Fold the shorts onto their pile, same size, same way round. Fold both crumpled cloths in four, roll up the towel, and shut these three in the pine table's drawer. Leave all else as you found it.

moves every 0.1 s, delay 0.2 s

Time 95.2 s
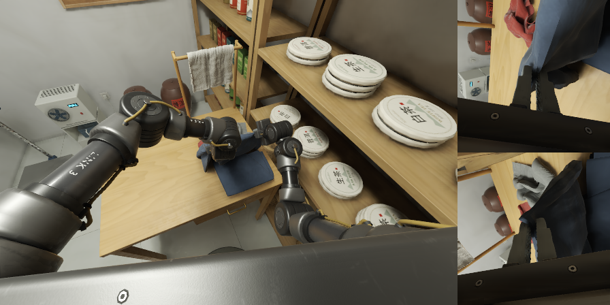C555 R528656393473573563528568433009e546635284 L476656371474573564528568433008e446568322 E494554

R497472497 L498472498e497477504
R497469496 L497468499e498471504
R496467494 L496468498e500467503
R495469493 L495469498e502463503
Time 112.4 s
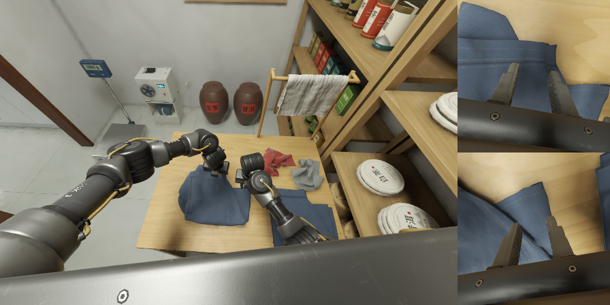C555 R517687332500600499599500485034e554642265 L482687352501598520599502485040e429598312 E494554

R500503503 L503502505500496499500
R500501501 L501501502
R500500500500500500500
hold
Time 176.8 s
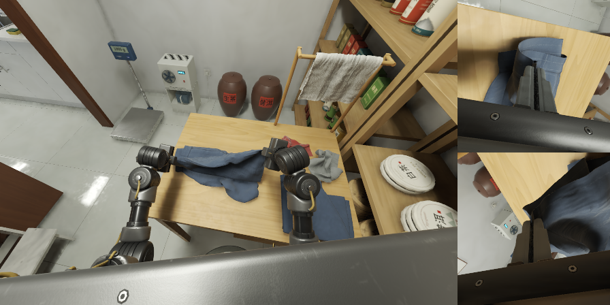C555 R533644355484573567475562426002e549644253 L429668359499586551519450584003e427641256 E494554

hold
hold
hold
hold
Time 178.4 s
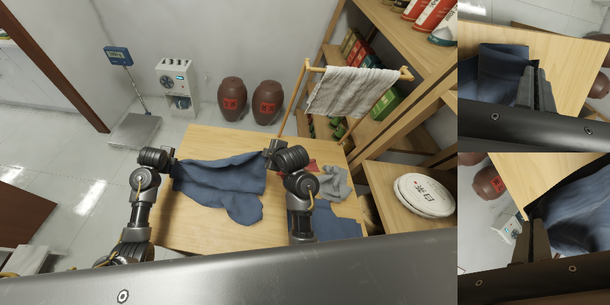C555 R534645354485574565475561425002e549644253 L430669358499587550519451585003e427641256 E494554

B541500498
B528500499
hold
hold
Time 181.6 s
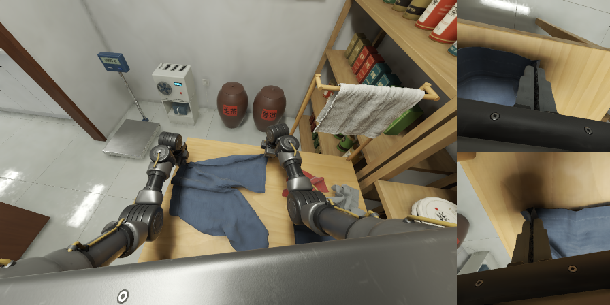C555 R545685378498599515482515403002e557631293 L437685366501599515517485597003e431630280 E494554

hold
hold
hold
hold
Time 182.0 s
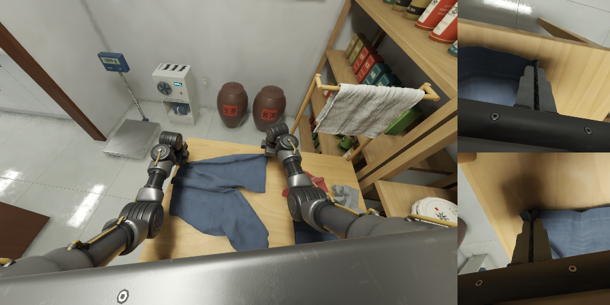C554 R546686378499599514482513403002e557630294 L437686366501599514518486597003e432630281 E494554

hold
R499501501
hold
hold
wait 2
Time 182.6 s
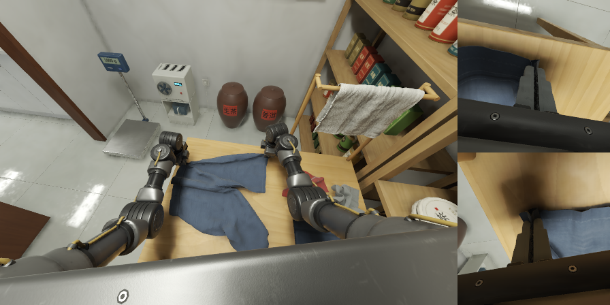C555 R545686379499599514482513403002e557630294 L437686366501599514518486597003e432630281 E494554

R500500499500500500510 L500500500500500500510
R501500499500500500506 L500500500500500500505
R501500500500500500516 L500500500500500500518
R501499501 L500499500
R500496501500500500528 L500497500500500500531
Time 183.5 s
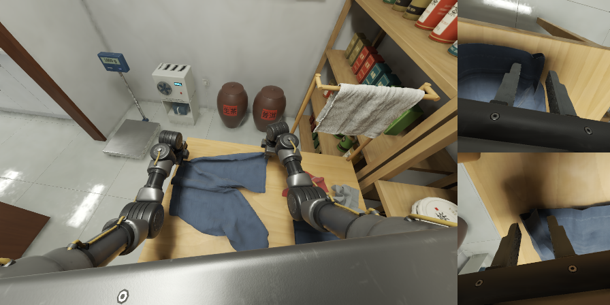C555 R546683379498599514482513403043e557630294 L438684367501599514518486597043e432630281 E494554

R498480503499489499500 L505480503499507501500
R497487502499484499503 L505488501499510501503
R496493500499481499500 L505493499499513501500
R496494500499480498504 L504494498499513501504
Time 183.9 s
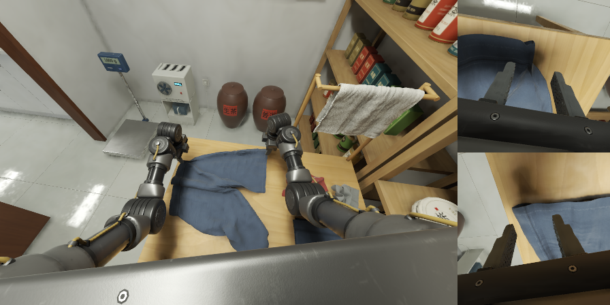C555 R545674381498599513494513401053e555628298 L439674368501599513526487596053e434628284 E494554

R496494499499481498500 L505494498499513501500
R496494500499481499504 L505494499499513501504
R495495500499481499500 L506495499499513501500
R495495500499481499503 L506495498499513501503
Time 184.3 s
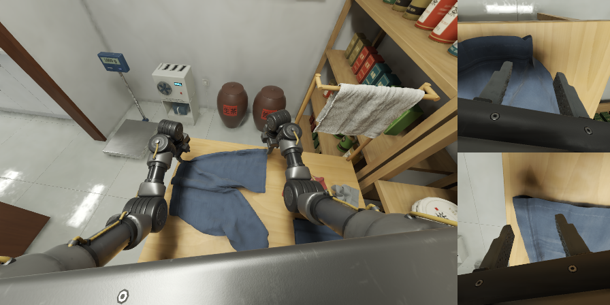C555 R544672381497599511517512402061e554627299 L441673368502599512540489591061e434628285 E494554

R495496499499481499500 L506496498498513501500
R495496499499481499504e497494507 L506495498499513501504
R494496498500480498500e497494507 L506496498499513501500
R494496498500481498503e496495506 L507497497499513501503
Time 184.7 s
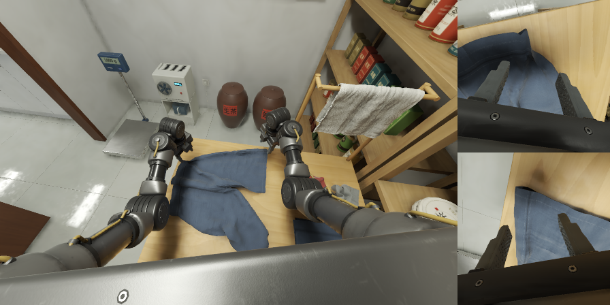C555 R542671381496599509541510409068e552625301 L443671367503600509555491583068e436627286 E494554

R493496498499481499500e495496504 L507497498498513501500
R493497498499481499504e495496504 L507497497498513501504
R493497497499481499500 L507496497499513501500
R493497496499481498503 L508497497499513501503
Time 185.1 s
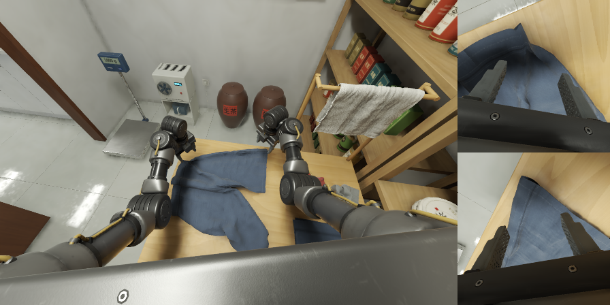C555 R539669380495600507563509423075e551624303 L446669366503600507569493572075e438626287 E494554

R492497496499480498500 L508497497499513501500
R492497496499480499504 L508498497499513501504
R492498495499481499500 L508498497499513501500
R491498494499481499504 L509498497499513501504
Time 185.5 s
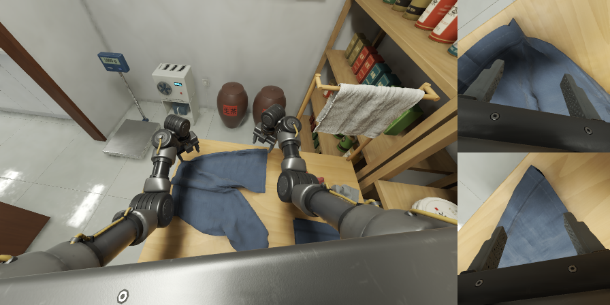C555 R536668379496600505581506441082e549622304 L448668365502600506580495559082e439625287 E494554

R490499494499481498500 L509498496499512501500
R490499493499481499503 L509498495499512501503
R490498493499481499500 L509499495498513501500
R490498492499481499504 L509499495498513501504
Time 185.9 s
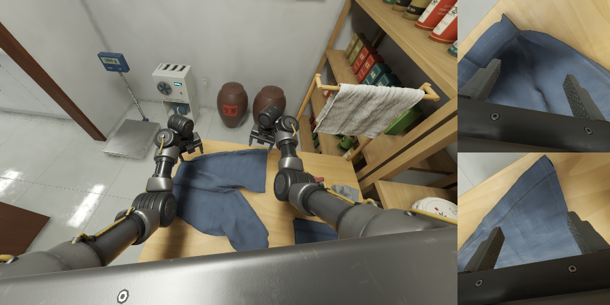C555 R533668376497600503594504466089e545621304 L452668364502600504590497544089e442625287 E494554

R490499491499481498500 L510499496499513501500
R489500490499481498503 L510499495499513501504
R488500489499481498500 L510499495499513501500
R488499489499481499503 L510499494499512501500
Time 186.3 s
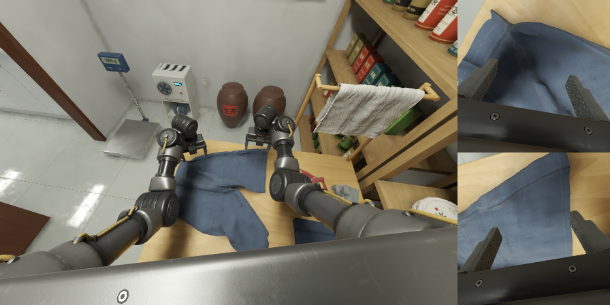C555 R529667374498600501599502488096e542621304 L455667362501600502596499530097e444624288 E494554

R489499489499483499500 L510500495499511500500
R491500491499486499500 L509500495499510500503
R493500493500490499500 L506500497499507500500
R495500495500493499500 L504499498499505501500
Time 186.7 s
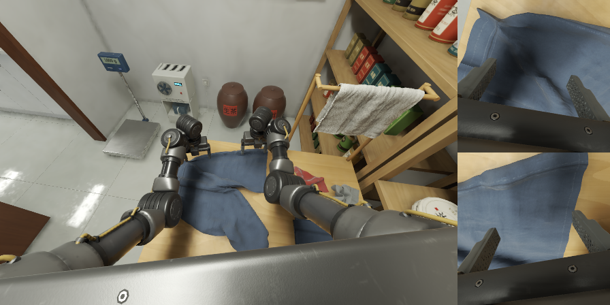C555 R525667370499600500599501512099e538621302 L459667360500600500599500514100e446624287 E494554

R497500497500496500500
L501500499500501500500
hold
hold
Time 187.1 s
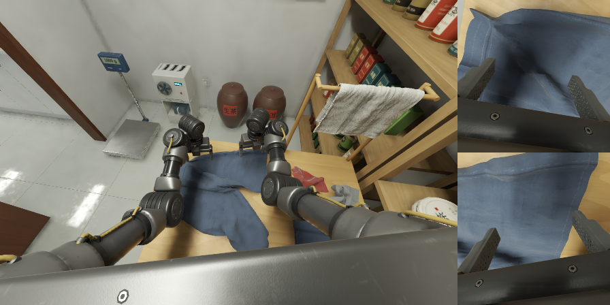C555 R523667368500600500598500520099e536621301 L461667360499600499600501508100e447624287 E494554

R500499500
R500501500 L500502500
R500508500e500510499 L500508500e501508501
R500518500e500519499 L500517500e501517501
R500526500e501526499 L500525500e500525500
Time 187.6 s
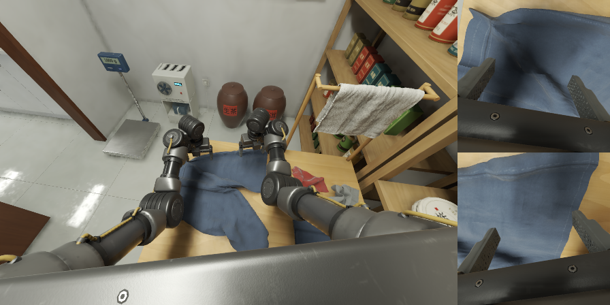C554 R523667368500600500598500520099e536622301 L461668360500600500600500508100e447624287 E494554

R500529501e504526500 L500529501e498525500
R500529500e504525500 L499529500e497525500
R501526499e502525500 L500526499e499524500
R500519500e497523500 L500519500e502523500
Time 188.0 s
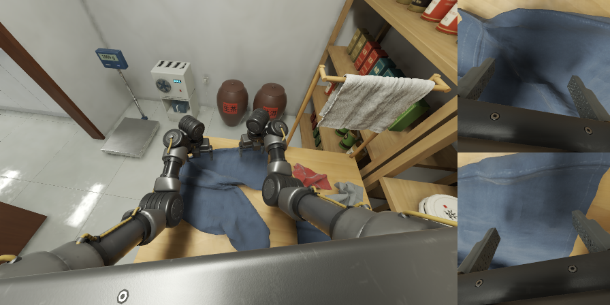C555 R523668368500600500598500520099e537621301 L461669360500600500600500508100e447623287 E494554

R500512500e494518500 L500512500e503518500
hold
hold
hold
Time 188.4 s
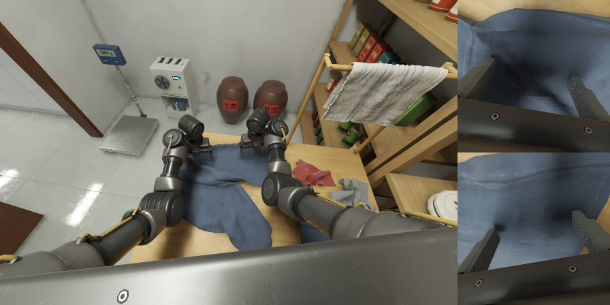C555 R523667368500600500598500520099e536622300 L461667359500600500600500508100e447624287 E494554

hold
hold
R500503500 L500503500
R500505500 L500505500
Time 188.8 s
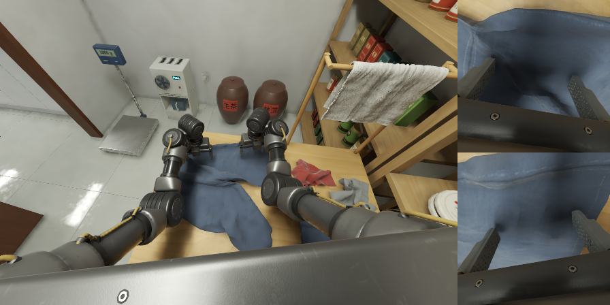C554 R523667368500600500598500520099e536622301 L461667360500600500600500508100e447624287 E494554

R500507499 L500507499
R500507499 L500507499
R500507500 L500507500
R500506500 L500506500
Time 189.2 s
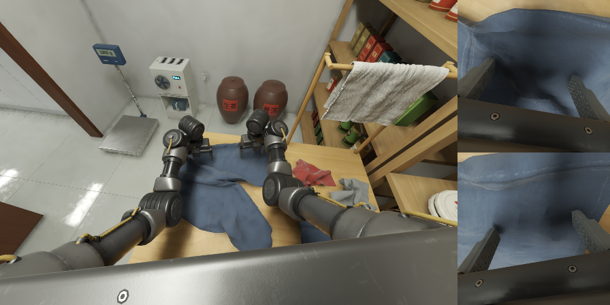C555 R523669368500600500598500520099e537622301 L461669359500600500600500508100e447624287 E494554

R500504500 L500504500
hold
hold
hold
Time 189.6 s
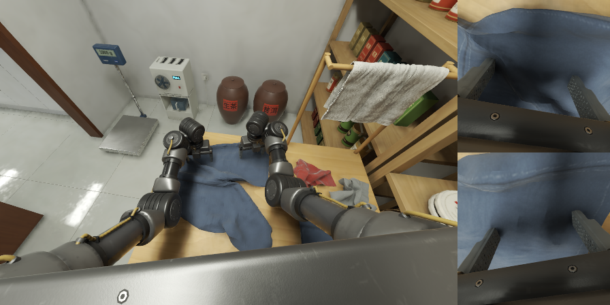C555 R523671368500600500598500520099e539623301 L461671359500600500600500508100e445624287 E494554

R500500501 L501500502
R500500503500501500500 L501500503500499500500
R500500506500502500500 L501500506
R501500508500502500500 L501500507500498500500
R501500510500503500500 L502500510500497500500
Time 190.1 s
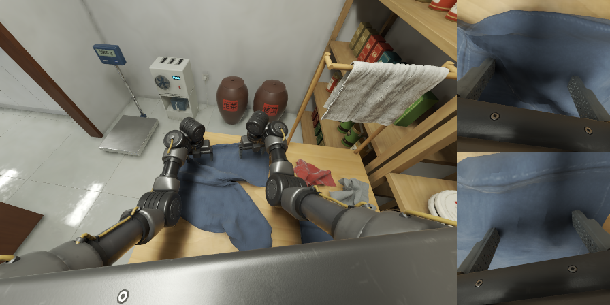C555 R523671368500600500598500520099e539622301 L461671360500600500600500509100e445624288 E494554

R501500511500503500500 L502500512500497500500
R501500512500504500500 L503499514501497500500
R502500513500504500500 L502500513501497500500
R501500512500504500500 L503500513500497500500
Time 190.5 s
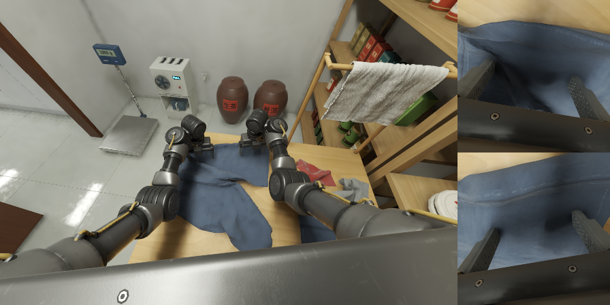C555 R523671372500600500599500516099e542620304 L462671364500600500599500512100e444621291 E494554

R501500512500504500500 L502500513500497500500
R501500513501503500500 L502499514500497500500
R501500513501503500500 L502500513500497500500
R501499513500503500500 L503500513500496499500
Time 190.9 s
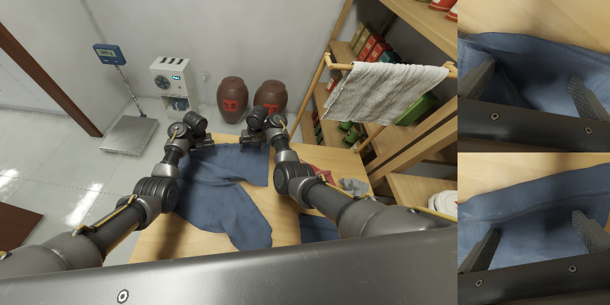C555 R524671377500600499599500511099e545617309 L462671369500600500599500516100e443617296 E494554

R501500512500504500500 L503500513501497499500
R501500513500503500500 L503500512501497500500
R501500513500503500500 L502499513501497500500
R501499514500503500500 L502500513500496500500
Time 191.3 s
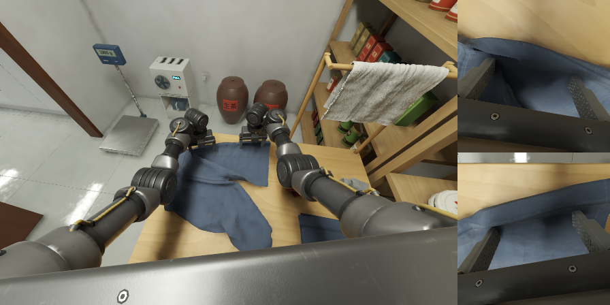C555 R524671382500600500600500506099e548613313 L463671374500600500598500520100e443612301 E494554

R501500513500504500500 L502500513500497500500
R501500511 L502500512500497500500
R501500510501502500500 L502500510
R500500507501502500500 L501499507500498500500
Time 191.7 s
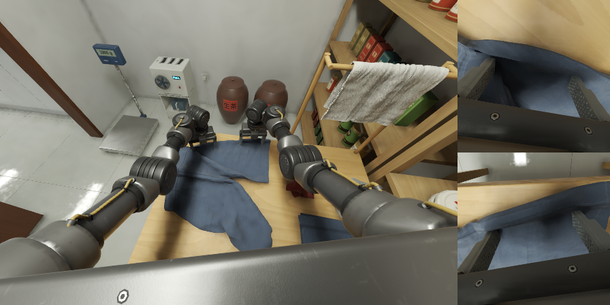C555 R525671387500600499600500502099e549607318 L464671379500600500597500525100e443606306 E494554

R500500505 L501499505
hold
R500500501
hold
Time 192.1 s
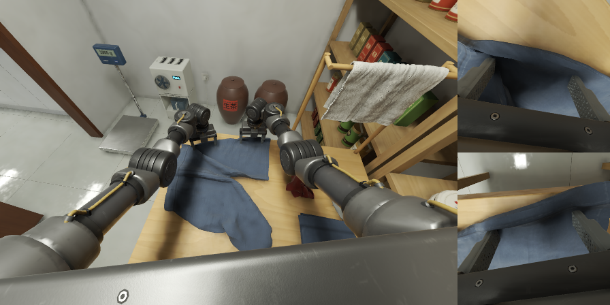C555 R525671389501600500600499500099e549604320 L465671382500600500596500527100e444601309 E494554

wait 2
R500498500e501496501 L500499500e499498500
R500493500e501491501 L500493500e499493500
R500484500e501483501 L500485500e499485500
R500476499e500479500 L500476500e499480499
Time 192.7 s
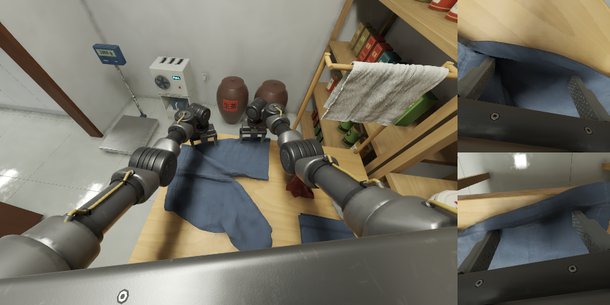C555 R525671390501600500600499500099e549604321 L465671382500600500596500527100e444600309 E494554

R500470499e500477499 L500470499e499479498
R500472499e500477499 L500472499e499479499
R500476500e500477500 L500476499e499478499
R500478500e500477500 L500478500e499477500
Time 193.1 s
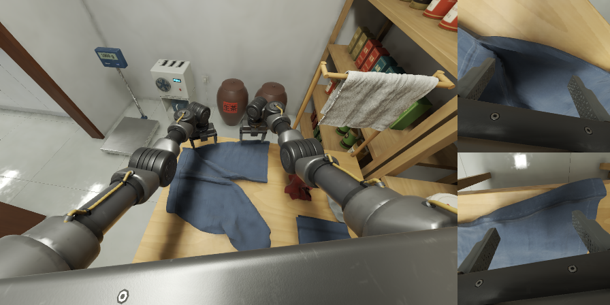C554 R525669390501600500600499500099e549605321 L465669382500600500596500527100e444601309 E494554

R500478500e500477500 L500477501e500477500
R500478500e500478500 L500478500e500477500
R500477500e500478500 L500478499e500478500
R500478500e500478500 L500478499e499478500
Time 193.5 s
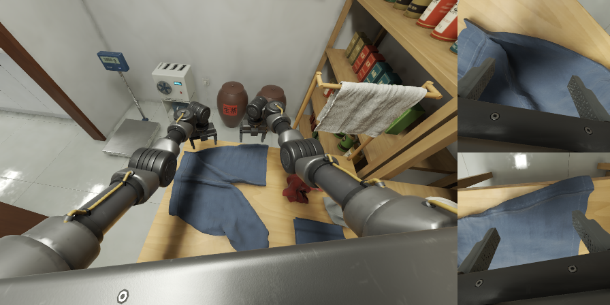C555 R525669389501600500600499500099e549605321 L465669382500600500596500527100e444601309 E494554

R500480500e500478500 L500480500e500478500
R500485499e501477500 L500485500e500476501
Re501485500 L500492500e500483501
R500497500
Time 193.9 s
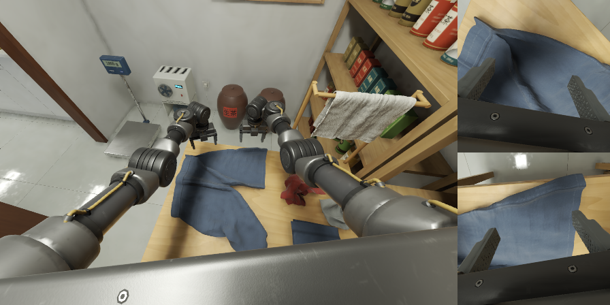C555 R525670390501600500600499500099e549604321 L465669382500600500596500527100e444601309 E494554

hold
hold
hold
hold
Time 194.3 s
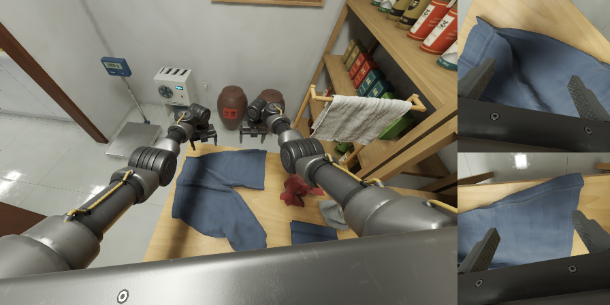C555 R525671390501600500600499500099e549603321 L465671382500600500596500527100e444600310 E494554

R500500494500501501500 L499499496500499500497
R501502487500503501495 L497500492500497500494
R503505477500506500500 L493501485500495500500
R504506469500509500493 L491501480500493500494
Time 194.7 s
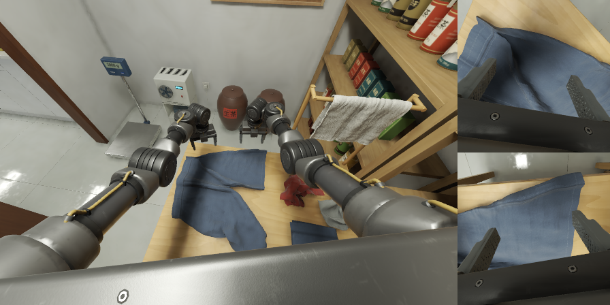C555 R525671388500600500600500498095e550606319 L464671380500600500596500528094e443602308 E494554

R505507460500511500500 L488502473500491500500
R505508453500513500494 L486503468500489500494
R506509448499514500500 L485503465500488500500
R505509449499513500500 L486503466500489500500
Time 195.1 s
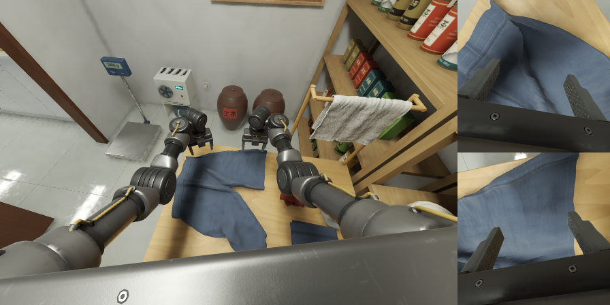C555 R527674376500600501599501487082e548617309 L461672373500600500593500537082e442612301 E494554

R503506466499509499500e489522462 L491502478500493500500
R501503485e500513478 L496502490
Re506507490
R500501501
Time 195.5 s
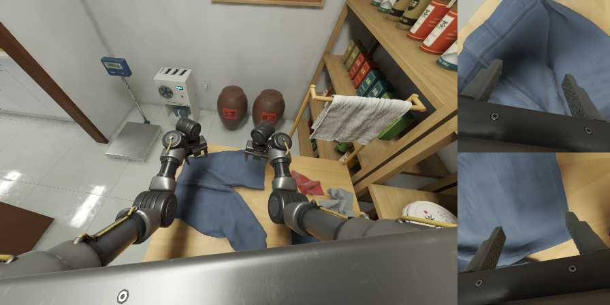C554 R528676361500600500596500473082e541630292 L457672363500600501588499548082e442624289 E494554

Re507504494 L500500501
hold
Re509504494
R500500497501501500494 L499500498500499500494
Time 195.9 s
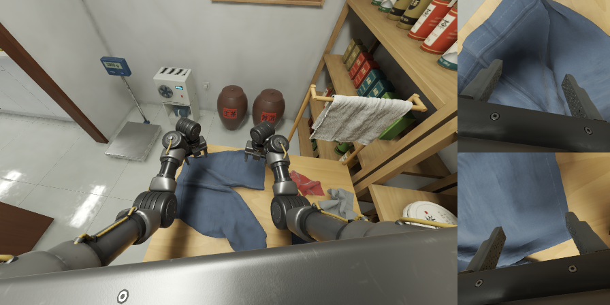C555 R528677360500600499596500473082e543632288 L456673362500600500588500548082e442625287 E494554

R501503481500505500500e508512479 L495502488500495500500
R502506463500510501488 L490503476500491500488
R502507450500513501500 L487504467500489500500
R501506447501514500494 L487503465500489500494
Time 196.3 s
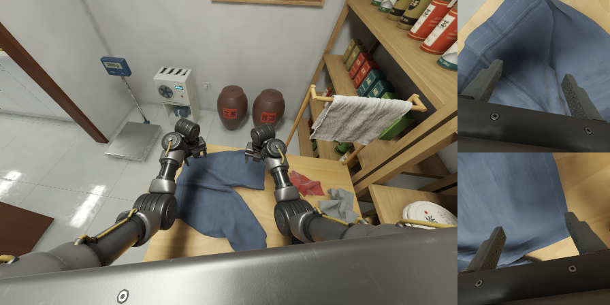C555 R528677356500600499595500469074e546634284 L455673360500600500586500551074e442625286 E494554

R500506447500514500500 L487505465500489500500
R499507448499514500495 L487506467500488500494
R499507450499514500500 L487506468500487500500
R497506449499514500497 L487505468499487500496
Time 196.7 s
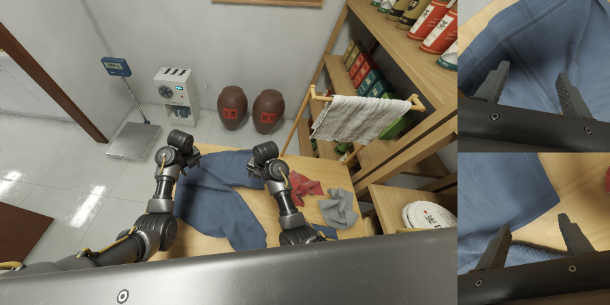C554 R529680335499600500587501450059e550643262 L450675346500600501576499565058e442635271 E494554

R496505448500514500500 L488506467499485500500
R496504448500514500500 L488506467500484500496
R496505448500514500500 L488507467500483500500
R496504449499514500495e516498458 L488507468500483500495
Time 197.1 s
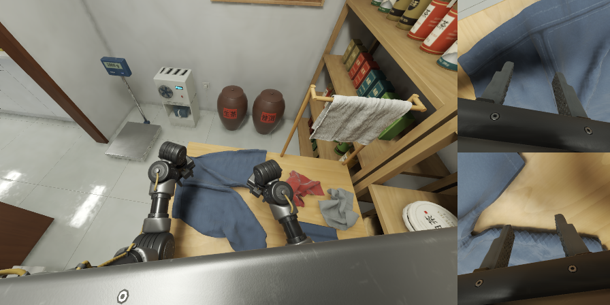C554 R528682317500600500577501437056e554645249 L446677335500600500564500577050e442639262 E494554

R495505448499514500500 L488508468499482500500
R495504449499514500497 L489508468500483500496
R494504448500513500500 L489508468500483500500
R494503448500513500500 L489508468500483500497
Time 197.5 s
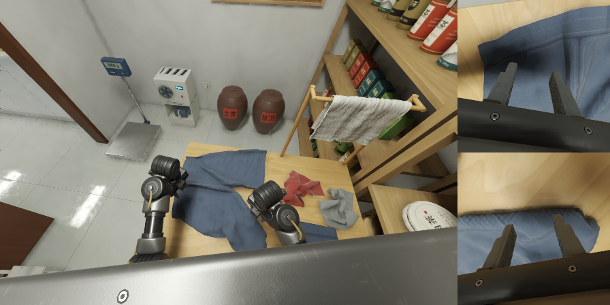C555 R526683298500600500564500423048e561644233 L441680323501600500545499589041e440643249 E494554

R493502454500512501500 L490507472499485500500
R494502461499511501500 L492506477499487500500
R495501472499508500500 L494505484500490500500
R497501481499505500497 L496504489500493500500
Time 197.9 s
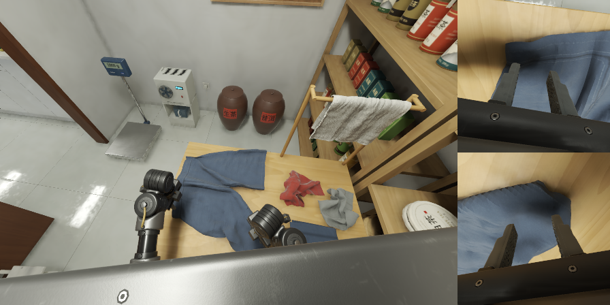C554 R524684280500600501551501414048e572642222 L437683311501600500526499597038e438644237 E494554

R498500490 L498502494
hold
R500500500500501500500 L500500499
hold
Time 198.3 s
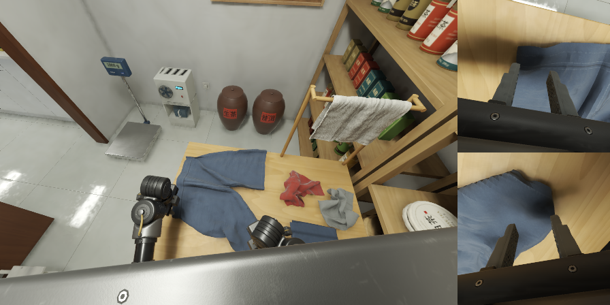C554 R523685272499600500545500411045e577640218 L436684307501600500518499598038e437645231 E494554

hold
R500500500
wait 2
R500503499 L500503500
R500507498 L499508500
R500512497 L499514499
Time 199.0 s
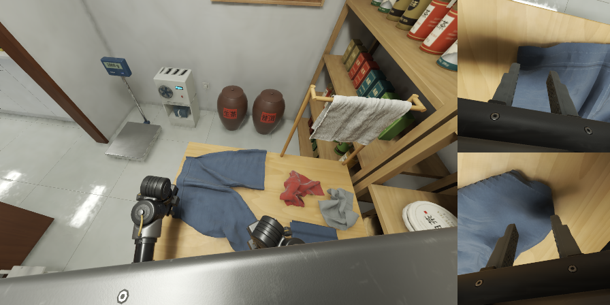C554 R523685273500600500545500410045e578640218 L436684307501600500518500598038e437645231 E494554

R500515496500499500497 L499518499
R500517495 L499520498
R500517495500500500500 L499520498
R500514496 L499517498
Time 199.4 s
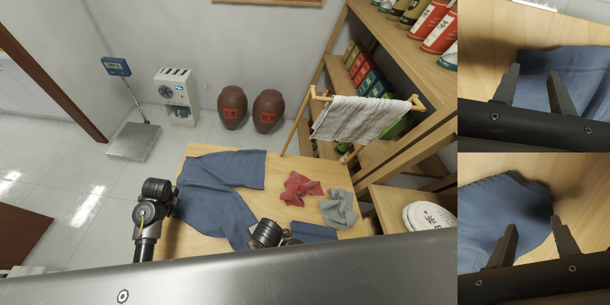C554 R523689272500600500545500411045e579640219 L436688307501600500518500598038e436645230 E494554

R500510497 L499512499
R500505498 L499507500
hold
hold
